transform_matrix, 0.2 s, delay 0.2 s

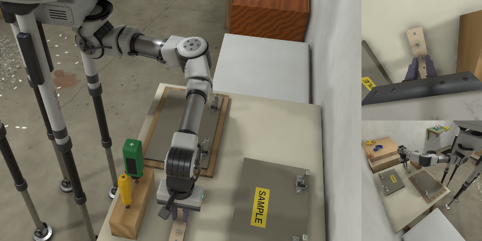R 622 -456 43, 0 1 -100, -100 -1 0, 19. Base. Camera 757 -1049 999, -16 70 -70, 98 22 0
matrix: 0.006 -1.000 -0.004 0.622 -1.000 -0.006 0.005 -0.456 -0.006 0.004 -1.000 0.043; gripper: 0.019
base: 0.000 0.000 0.000

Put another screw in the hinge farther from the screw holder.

matrix: 0.006 -1.000 -0.001 0.622 -1.000 -0.006 0.001 -0.456 -0.001 0.001 -1.000 0.033; gripper: 0.000
